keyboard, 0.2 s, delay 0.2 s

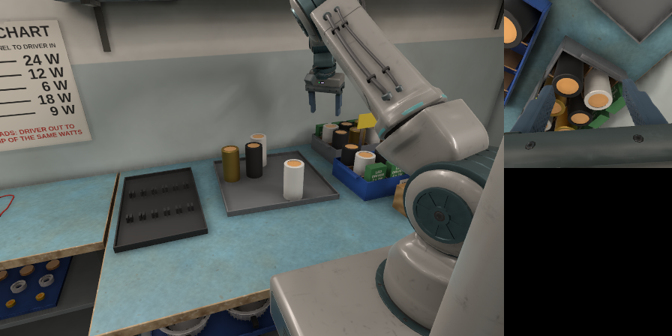R 233 285 966, 15 97 20, -83 1 56, 74. Base. Camera 486, -1 45 89, 100 3 0

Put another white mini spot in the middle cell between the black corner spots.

> a48 f3 w2 k1 e2
